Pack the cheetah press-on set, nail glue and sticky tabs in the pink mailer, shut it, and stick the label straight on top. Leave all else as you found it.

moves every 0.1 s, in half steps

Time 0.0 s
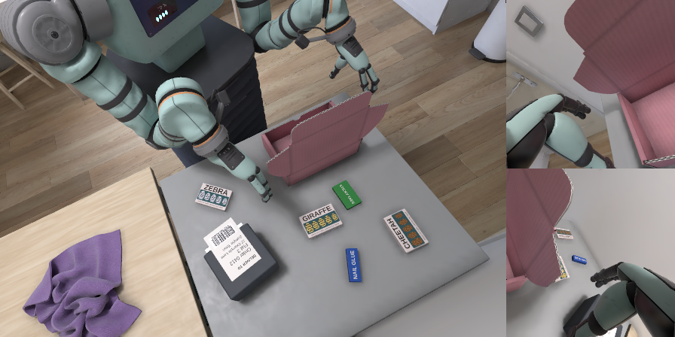C563 R480634309500600500574500433081t513490603i518589604m503590605e423644352 L540642373500600500426500567081t513510603i518411604m503410605e486646429

R499498501 L499496501m500501500
R514494492500492500500t500506501i500494501m500494500e503496472 L507482499497508497500t500495501i500505501m500505500e524498502
R540486478499478501500t500511501i500489501m500488500e506488429 L521456496496522493500e561494505
R565480464496462501500t500511501i500487501m500488500e505472385 L534434486496538490500m500504500e600482502
R584476451496452501500t500512500i500489500m500488500e501452356 L543418469494550489500t500494501i500503501m500501500e632464502
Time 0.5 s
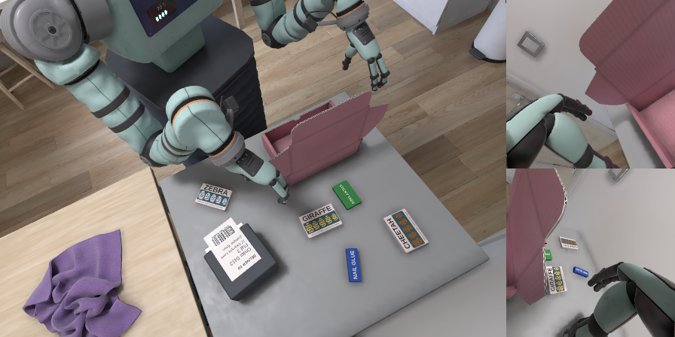C563 R491631304498600498586500450064t513501605i518577606m503578605e424641338 L545631370505600497442506581077t513505604i518416605m503415605e498644429

R592474445497448500500t500511500i500489500m500488500e506432356 L546422446497558489500t500499500i500501500m500501500e641446498
R594472444497446500500t500504500i500499500m500498500 L541436422500562492500e616436475
R592472442496444499500t501515499i500491499m500495499 L533462405501564493500e577438449
R594472444494444497500t500503500i500497500m500497500 L526486395503564492500i500499500e548442438
R591472447496446496500t500510499i500493499m500494499 L522500391504562490500e536440431
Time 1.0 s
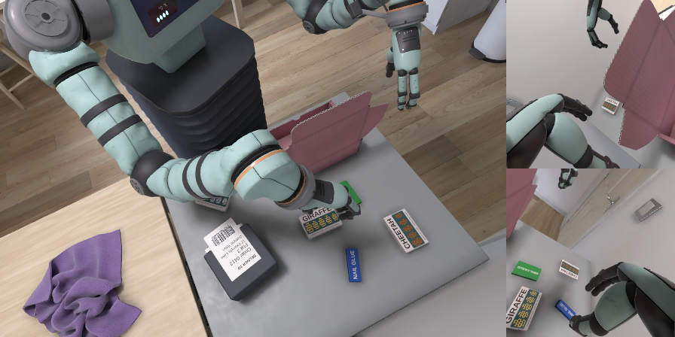C563 R517625288499600494600501499041t513514604i518566605m503568605e435621311 L556621346511599495497505600076t513504604i518416605m503416605e525628420

R584472451496450496500t500497500i500501500m500499500 L522506391504562490500e527432425
R572476459496458496500t500497500 L519506397503560492500e533422434
R560480466496464496500 L519500405501556493500e533410437
R538486479497476497500 L520496421500548492500
R514490494 L516494436499538493500
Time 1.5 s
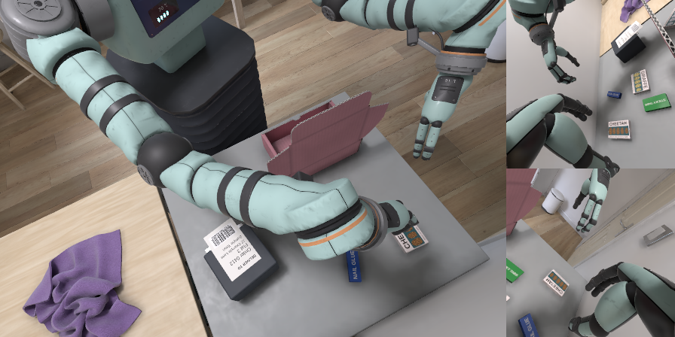C563 R534621278502600493595500530043t513512604i518567605m503568605e450600306 L563622320514599492547501588076t513504604i518416606m503416605e534606402

L507494459499526496500
L499496484
L496498499
hold
hold
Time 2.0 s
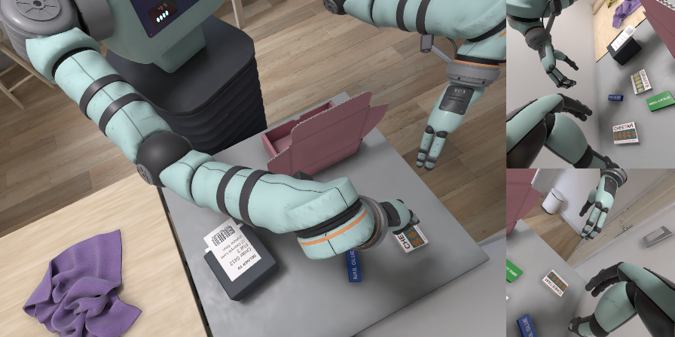C563 R533621278503600492595500530043t513511604i518567605m503568605e451600306 L564621316514599490554500584076t513504604i518416606m503416605e534598397

hold
hold
R496494504 L496494504
hold
hold
hold
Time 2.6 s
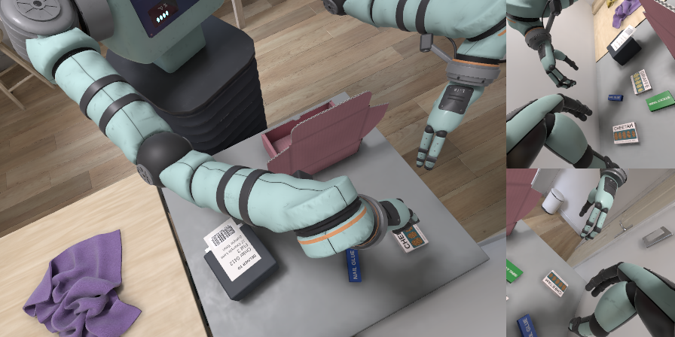C563 R533620279503600492595500530043t513511604i518567605m503568605e451600306 L564621316514599490554500584076t513504604i518416606m503416605e534598397

L497498503 B500501499
B500509490
B501522475
B503536459
B504547447
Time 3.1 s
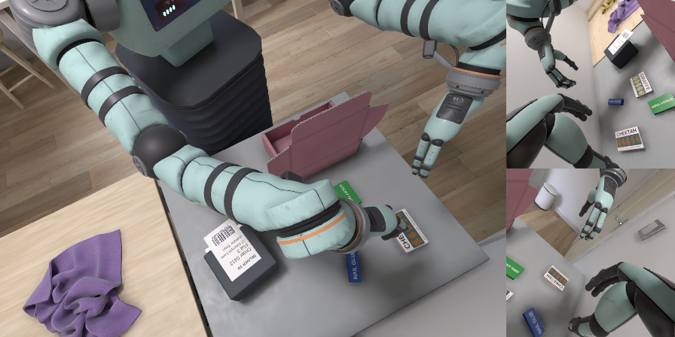C563 R528620277503600492598499521043t513511604i518567605m503568605e450600312 L562621312514598489561500579076t513504604i518416606m503416605e539598396

B505555439
B506558434
B506558434
R493500496500500500500 B505553440
B504545449
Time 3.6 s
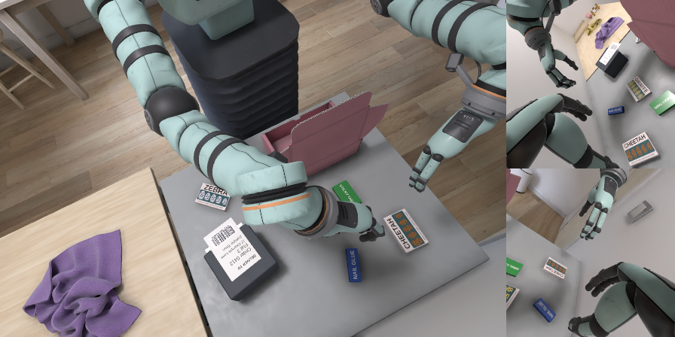C563 R520620278500600491600500497043t513511604i518567605m503568605e450600329 L561621304510599486578501562076t513504604i518416606m503416605e557598390

R494496500 B502533462
B501520477
hold
hold
hold
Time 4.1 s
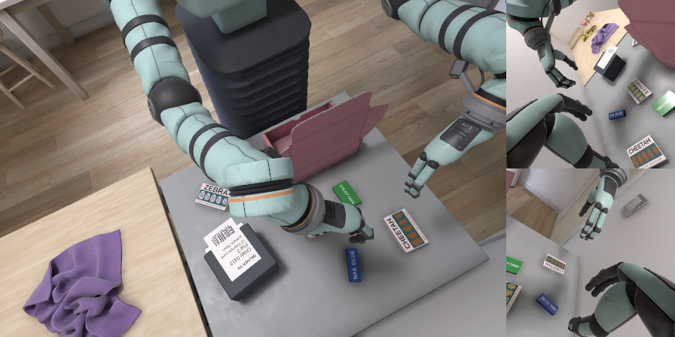C563 R516620278500600492600500492043t513511604i518567605m503568605e451600335 L559621301510599486582500558076t513504604i518416606m503416605e562598387

hold
hold
hold
hold
hold
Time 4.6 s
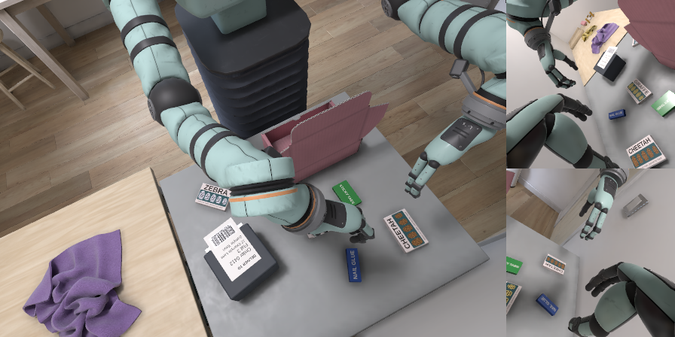C563 R517620278499600491600500492043t513511604i518567605m503568605e451600335 L560621302509599486582501558076t513504604i518416606m503416605e562598387

hold
hold
R499500504 L499500504
R500510503e500508494 L500510503e503508497
R500524503e497526492 L500524503e507526496
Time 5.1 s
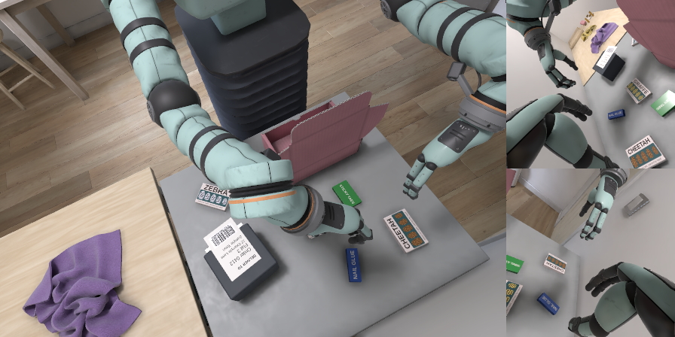C563 R517622278499600491600500492043t513511604i518567605m503568605e450601335 L559623302510599486582500558076t513504604i518416606m503416605e562599387

R499538501e496542487 L500540503e511544494
R500548500e494548489 L500548500501500501500e513550496
R500548500e496550487 L499546501e513550496
R499538501500500500500e496546487 L500538503e513550496
R499534504e497544486 L499536504e513550496
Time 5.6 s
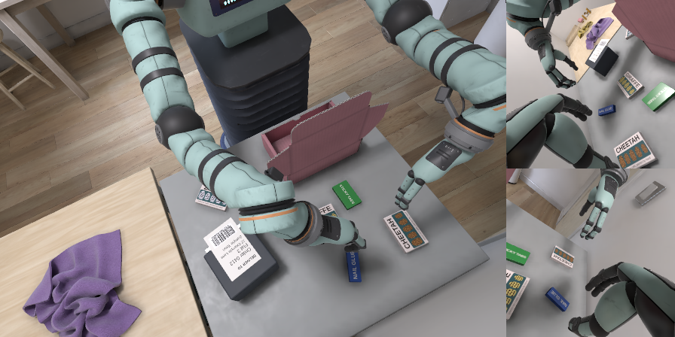C563 R517636278499600492600500492043t513511604i518567605m503568605e448615332 L559637301509599487582500558076t513504604i518416606m503416605e566613387

R499534504e496544484 L499534504e514548494
R499534504e496546484 L500534503e516546493
R500536503e494546483 L500538503e517548494
R499534501e493544482 L500534503e517548494
R497534503e492544480 L500534503e520546494
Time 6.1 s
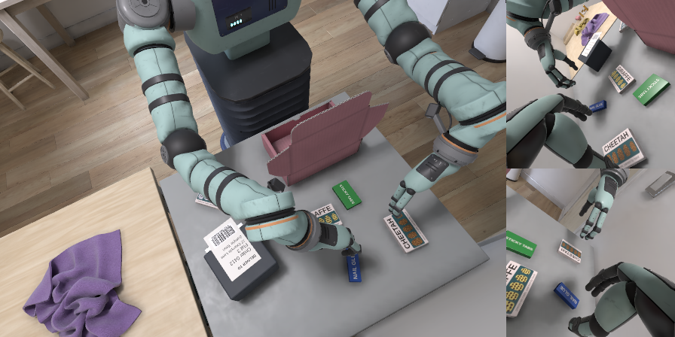C563 R517648278499600492600500492043t513511604i518567605m503568605e445631327 L559649301509599486582500558076t513504604i518416606m503416605e572631387

R499532504e489542480 L497532503e523544494
R499528504e487538476 L499526504e528540494
R497516503e486532472 L499516504e531534492
R499500504e487510479 L499502504499500499500e524512496
Re494494491 L499494504e511496500
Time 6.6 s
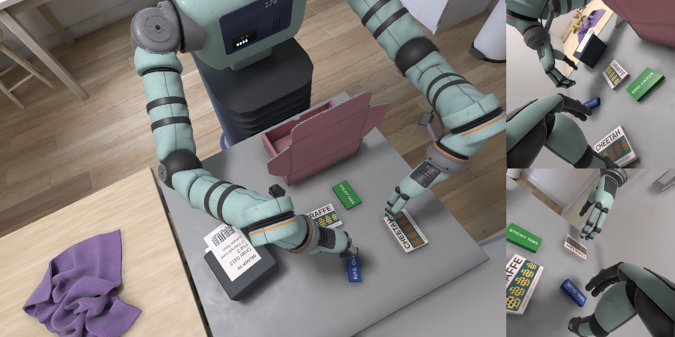C563 R517652278499600491600500492043t513511604i518567605m503568605e441638322 L559653301510598486581500558076t513504604i518416606m503416605e578638386

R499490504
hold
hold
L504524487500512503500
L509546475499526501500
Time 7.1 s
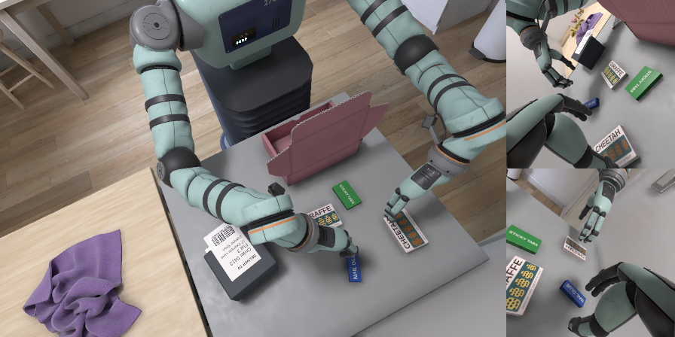C563 R517652278499600492600500492043t513511604i518567605m503568605e441637322 L560656300508599485585501552076t513504604i518416606m503416605e578637386

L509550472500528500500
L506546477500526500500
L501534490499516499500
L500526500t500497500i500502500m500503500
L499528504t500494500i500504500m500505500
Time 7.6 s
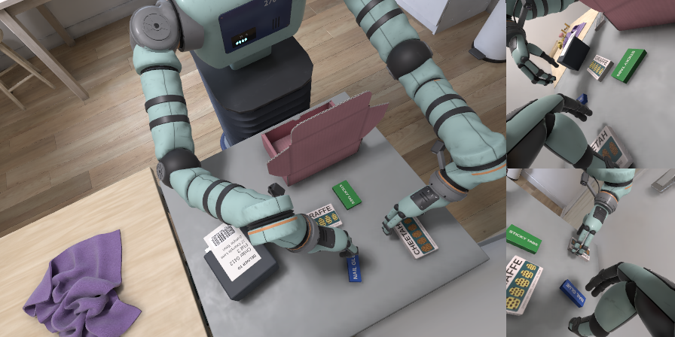C563 R517652278499600492600500492043t513511604i518567605m503568605e441637322 L561667295506599484592501539073t513503604i518418606m503418605e572634380

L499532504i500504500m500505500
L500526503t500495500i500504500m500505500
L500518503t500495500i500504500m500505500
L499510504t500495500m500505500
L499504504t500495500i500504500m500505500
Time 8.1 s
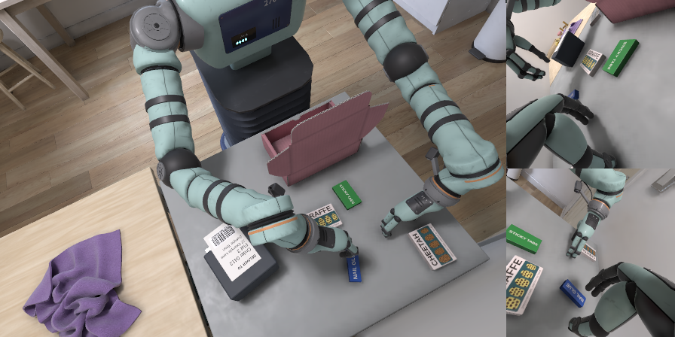C563 R517652278499600492600500492043t513511604i518567605m503568605e441637322 L561674295506598484592501539056t513494604i518424606m504426605e571636381

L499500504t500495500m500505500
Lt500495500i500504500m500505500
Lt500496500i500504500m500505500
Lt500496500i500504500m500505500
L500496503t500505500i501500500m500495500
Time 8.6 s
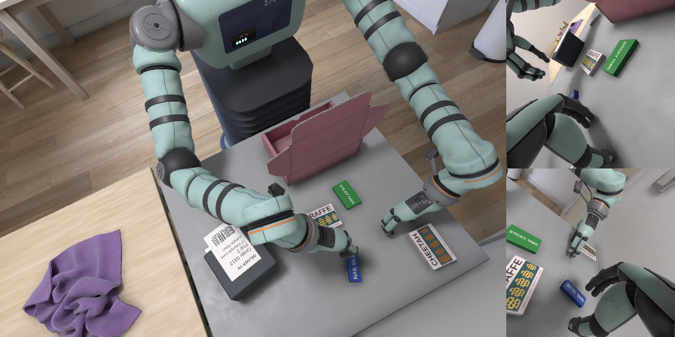C563 R517652278499600492600500492043t513511604i518567605m503568605e441637322 L561674295506598484592501539047t513489604i517427605m504433605e571636381

L500478503t500514500i500493500m500488500
L500460503t500517500i500488500m500484500
L506456500499498499500
L514462494496496499500
L526472486494494497500t500501500
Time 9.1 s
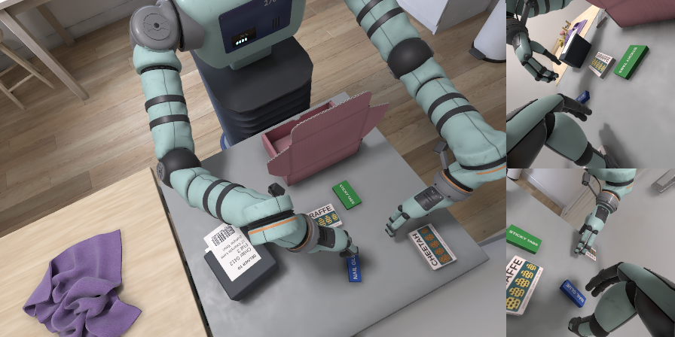C563 R517652278499600492600500492043t513511604i518567605m503568605e441637322 L563665294507598482591501541078t513506605i518415605m504416605e572633380

L535482479492490494500m500499500
L540488478489488494500
L538490479490490496500
L524492487493494496500
hold
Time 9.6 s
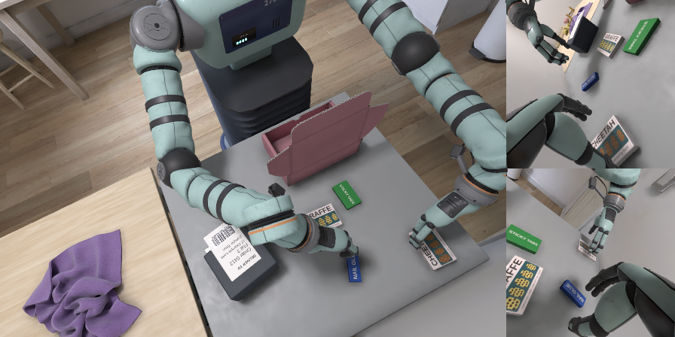C563 R517652278499600492600500492043t513511604i518567605m503568605e441637322 L572663288513596476588500548078t513506605i518415605m504416605e572628378

hold
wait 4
L497494506
hold
L499496504
hold
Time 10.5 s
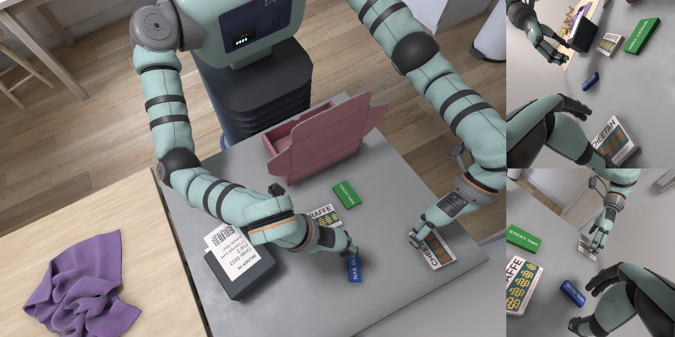C563 R517652278499600492600500492043t513511604i518567605m503568605e441637322 L572663288513596476588500548078t513506605i518415605m504416605e573628378

hold
L497512506503498503500
L497530506507494504500t500498500i500502500m500502500
L499534504507494504500t500496500i500505500m500505500
L497528503t500496500
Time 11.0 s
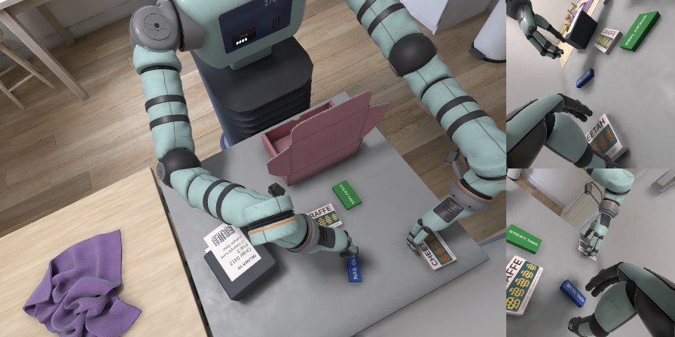C563 R517652278499600492600500492043t513511604i518567605m503568605e441637322 L572669288511597480586500550072t513503605i518419606m504419605e571628377

L497520506t500496500i500504500m500505500
L499514507t500496500i500504500m500505500
L497508506t500496500i500504500m500505500
L497502506t500497500i500504500m500505500
L499498504t500497500i500504500m500505500
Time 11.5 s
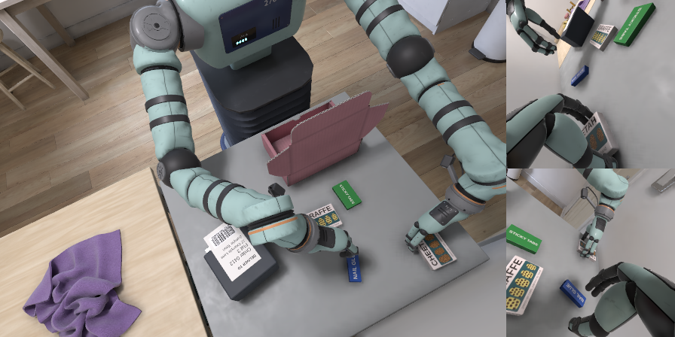C563 R517652278499600492600500492043t513511604i518567605m503568605e441637322 L572673288511597480586500550060t513498605i518425606m504426605e570629377

Lt500497500i500504500m500505500
Lt500497500i500504500m500505500
Lt499502500i500504500m499500500
Li500504500m500499500
Li500505500
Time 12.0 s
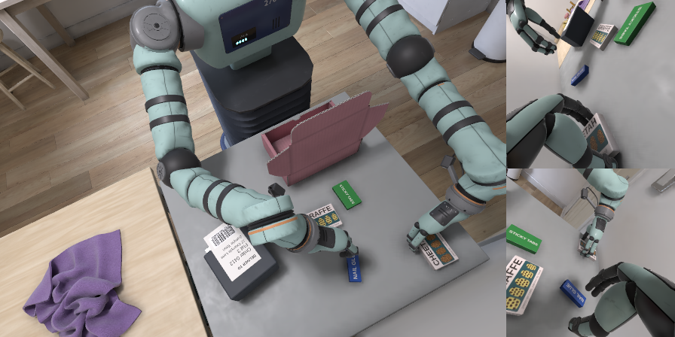C563 R517652278499600492600500492043t513511604i518567605m503568605e441637322 L572673288511597480586500550057t513498605i517431606m503428605e570628376

L497496508t500501500
L497494508t500501500i500501500
Lt500496500i500501499m500502499
Lt501491500i500504499m500503499
Lt501488500i500506499m500504499
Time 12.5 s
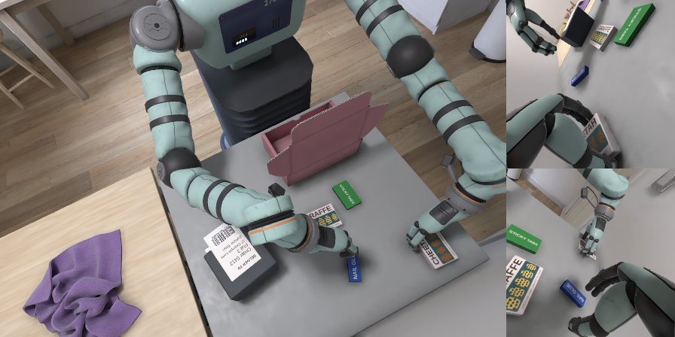C563 R517652278499600492600500492043t513511604i518567605m503568605e441637322 L572673288511597480586500550054t513497605i518432605m504429605e570629377

Lt500490500i500507500m500503500
L499484504500498500500t500490500i500509499m500505500
L499460504500496500500
L496438516501490499500
L490426538503478494500t500489500m500503500
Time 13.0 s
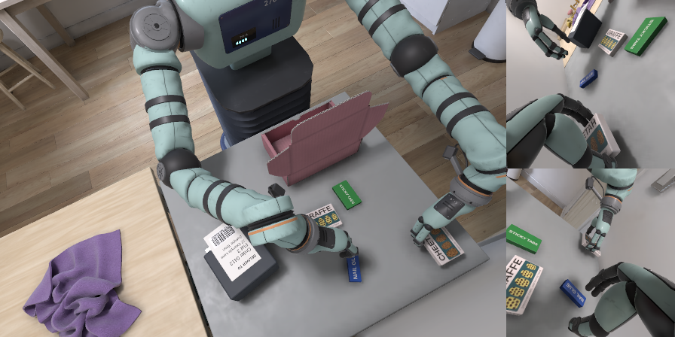C563 R517652278499600492600500492043t513511604i518567605m503568605e441637322 L571664290514597482583499556053t513497605i518433605m504431605e572630379

L487428564504466490500
L485440588504454490500
L487450603506446492500
L495454606506442497500
L502452605504444499500
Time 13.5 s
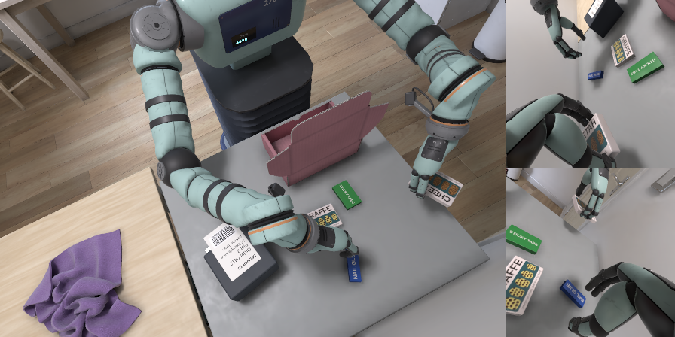C563 R517652278499600492600500492043t513511604i518567605m503568605e441637322 L569649315526596495548491587053t512497605i518433605m504431605e587639396

L505448602504446499500
L505446602504446499500
L500448602507448499500
L492450603511448497500
L487452603514448497500
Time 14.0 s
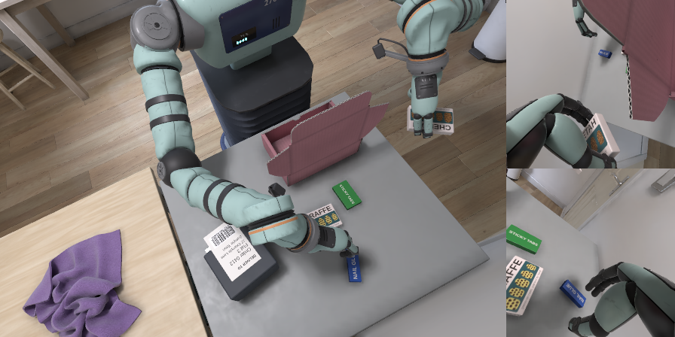C563 R517652278499600492600500492043t513511604i518567605m503568605e441637322 L569636343527595513501486599053t512497605i518433605m504431605e603624409

L480454605517448497500
L470456606521446499500
L451464602518446502500e493364501
L420484582511450503500
L399508552504456501500e444404432
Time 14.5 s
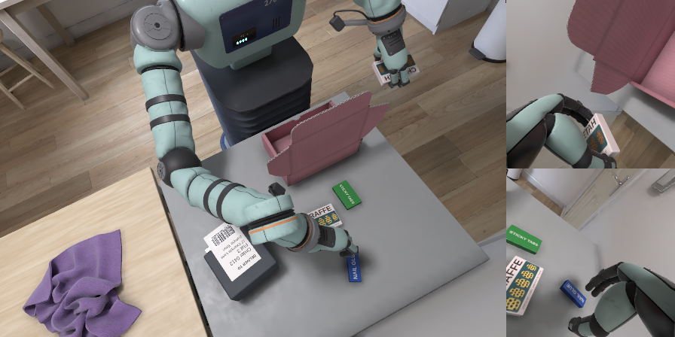C563 R517652278499600492600500492043t513511604i518567605m503568605e441637322 L554630369516593535456475586053t512497605i518433605m504431605e604587410

L392528511496468499500e421430403
L391542478489480497500e407458392
L400548461482488496500e402480398
L410550457479494496500e400490413
L420546456479500496500e410512426
